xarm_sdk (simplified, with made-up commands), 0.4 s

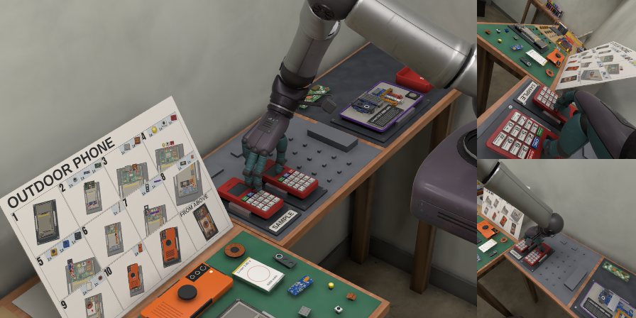R 499 105 49, 0 7 -100, 1 100 7, 64, tips 15 7 124, 24 86 125, 7 86 125, -10 40 66, -21 39 59. Base. Camera -335 1189 1071, 52 -62 -58, -78 -63 -2
arm.set_servo_cartesian([499.4, 104.9, 48.6, 176.3, 0.2, 179.7])
arm.set_gripper_position(568)
arm.move_thumb(15.4, 6.9, 123.6)
arm.move_index(23.6, 86.1, 125.0)
arm.move_middle(6.6, 86.1, 125.4)
arm.move_ring(-10.1, 40.4, 65.8)
arm.move_little(-21.1, 39.1, 59.2)
base.move(0.0, 0.0, 0.0)

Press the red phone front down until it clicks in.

arm.set_servo_cartesian([495.6, 98.2, 69.9, 174.4, -0.1, 177.7])
arm.set_gripper_position(836)
arm.move_thumb(15.0, -11.4, 123.3)
arm.move_index(23.6, 99.1, 125.0)
arm.move_middle(6.6, 99.1, 125.4)
arm.move_ring(-10.3, 40.4, 65.3)
arm.move_little(-20.7, 39.0, 59.3)
base.move(0.1, 0.0, 0.0)
